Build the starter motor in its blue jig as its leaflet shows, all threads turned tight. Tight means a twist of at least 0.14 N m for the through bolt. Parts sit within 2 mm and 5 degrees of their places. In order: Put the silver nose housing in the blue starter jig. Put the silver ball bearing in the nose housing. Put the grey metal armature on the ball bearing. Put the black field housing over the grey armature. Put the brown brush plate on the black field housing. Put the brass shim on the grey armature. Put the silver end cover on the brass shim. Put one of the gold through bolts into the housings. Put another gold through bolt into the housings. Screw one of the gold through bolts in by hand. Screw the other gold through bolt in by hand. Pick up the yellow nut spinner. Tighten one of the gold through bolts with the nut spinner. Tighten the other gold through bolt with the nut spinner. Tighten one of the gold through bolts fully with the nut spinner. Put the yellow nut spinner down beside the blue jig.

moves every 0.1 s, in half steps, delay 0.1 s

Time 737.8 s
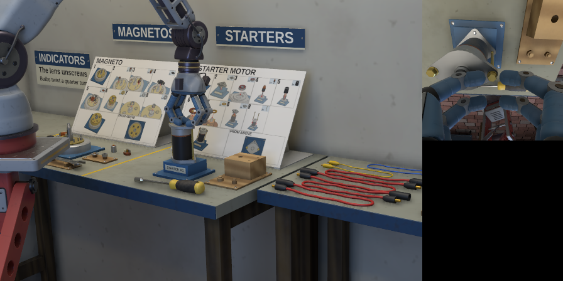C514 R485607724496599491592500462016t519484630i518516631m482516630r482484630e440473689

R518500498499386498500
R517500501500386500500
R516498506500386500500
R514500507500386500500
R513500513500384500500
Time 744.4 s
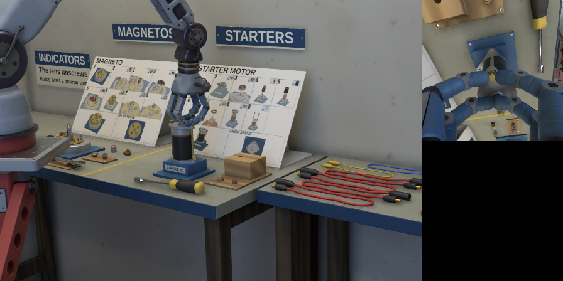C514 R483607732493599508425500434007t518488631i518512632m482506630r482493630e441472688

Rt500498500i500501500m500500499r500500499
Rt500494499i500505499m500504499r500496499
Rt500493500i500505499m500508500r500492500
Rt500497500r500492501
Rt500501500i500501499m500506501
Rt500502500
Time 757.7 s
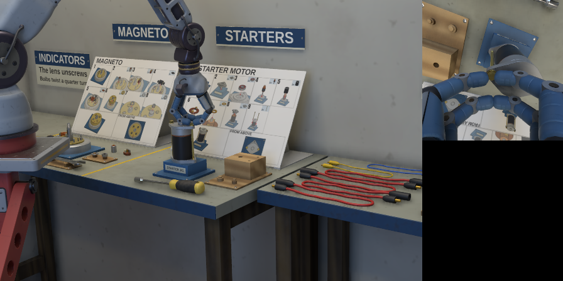C514 R488607733503599510405500530005t518489629i518510630m482506629r482495629e440472688

R502500499500502500500i500474479m500477481r500524480
R503500498500516500500t501518488i500472478m500476481r500525480
R506500498500534500500r500525479
R508500495500564500500i500471477m500475480
R511502491500590500500i500471476
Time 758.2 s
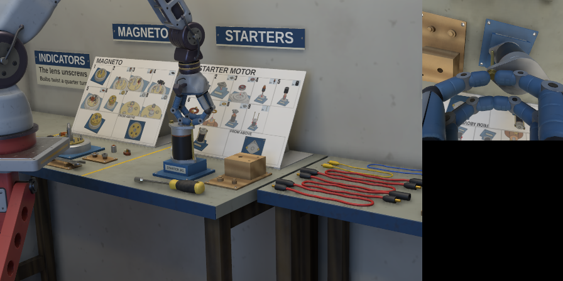C514 R489607733506599509415500552005t519490630i518510631m482506629r482496629e440472688

R510502489500604500500
R509502487500608500500
R506502484500608500500
R504502483500610500500
R499502484500614500500
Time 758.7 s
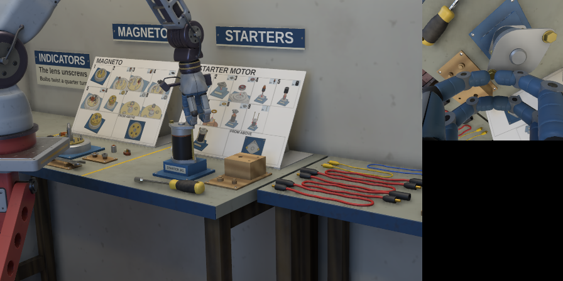C514 R491607729510599501492500600005t519490630i518510631m482506629r482496629e439472689

R496502483500616500500
R492502484500618500500
R489502486500618500500
R486502490500618500500
R483502492500618500500
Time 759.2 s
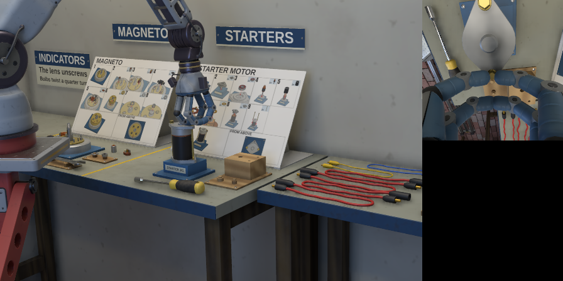C514 R489607725506599492581500558005t519490630i518510631m482506629r482496629e440473689

R482500495500620500500
R483500499500620500500
R483500504500618500500
R483500506500618500500
R485500510500618500500
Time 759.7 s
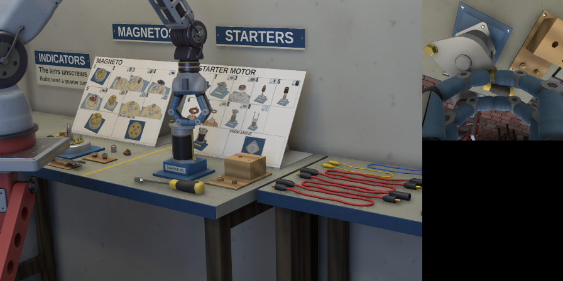C514 R485607724496599491591500459004t519490630i518510631m482506629r482496629e440473689

R487500513500618500500
R489500516500618500500i501471475
R492500517500618500500
R495500518500618500500
R500500519500618500500
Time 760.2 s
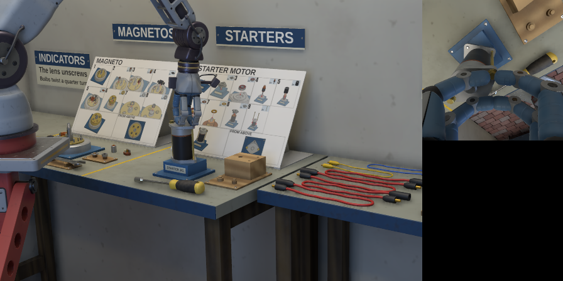C514 R482607728490599499510500401004t519490630i518510631m482506629r482496629e441473689

R504500517500618500500
R506500517502618499500i501471474
R509500513502600499500i501471474
R505500508500566500500i501471474
R504500502500534500500t499509494i501483489m500486491r500514491
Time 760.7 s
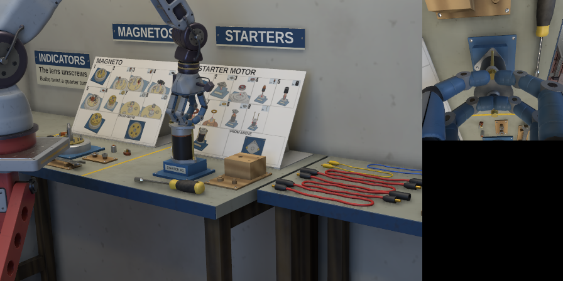C514 R483607732493599507432500427004t519490630i518510631m482506629r482496629e441473688

R501500502t500501500i500499500m500499500r500501500
Rt500499500i500501500m500500501r500500501
Rm500501500r500499500
Rt500498500i500501500r500500499
Rt500498500i500502500m500500499r500500499
Rt500495500i500506500m500504499r500496499
Rt500495500m500507500r500491500
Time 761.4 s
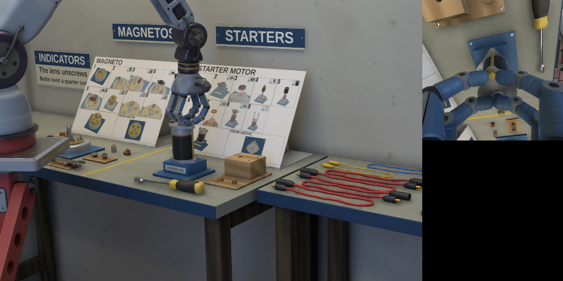C514 R483607732493599508425500433009t519487630i518512631m482508630r482494630e441472688

Rt500497501m500507501
Rt500499500i500501499r500494501
hold
hold
R498500497500476500500r500499500
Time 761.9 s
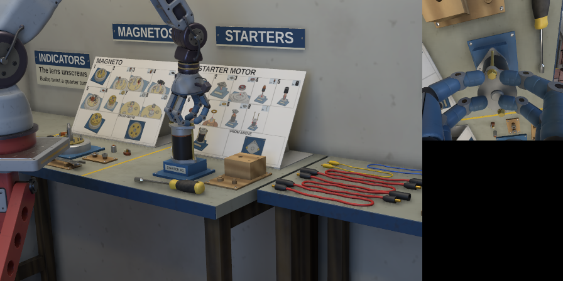C514 R483607732493599508425500433017t519484630i518516630m482515630r482485630e441472688

R495500492500434500500
R493500485500400500500
R494500483498386501500
R496500483500386500500
R499500484500386500500
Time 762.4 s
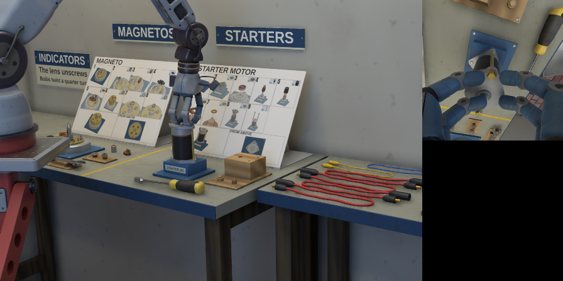C514 R482607729490599501486500401017t519483630i518516630m482515630r482484630e441473688

R504500483500386500500
R507500486500384500500
R510500486500386500500
R511500488500386500500
R513500491500386500500
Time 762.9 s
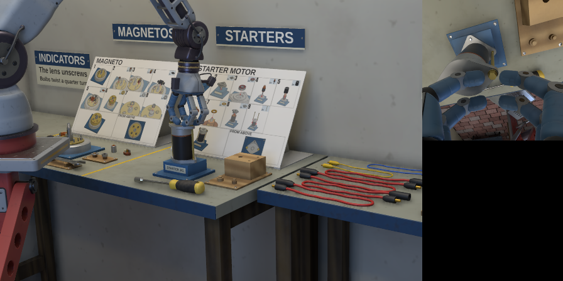C514 R484607725493599492577500436017t519483630i518516630m482515630r482484630e441473689

R516500495500386500500
R518500498499386498500
R517500501499386498500
R515500505500386500500
R514500507500386500500
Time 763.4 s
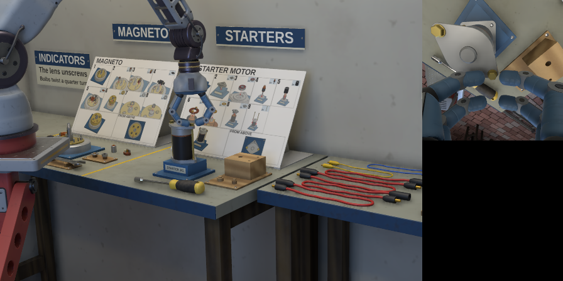C514 R488607724503599490595500531017t519483630i518516630m482515630r482484630e440473690

R514500510500384500500
R511500514500384500500
R508500516500386500500
R505500516500386500500
R501500516500386500500
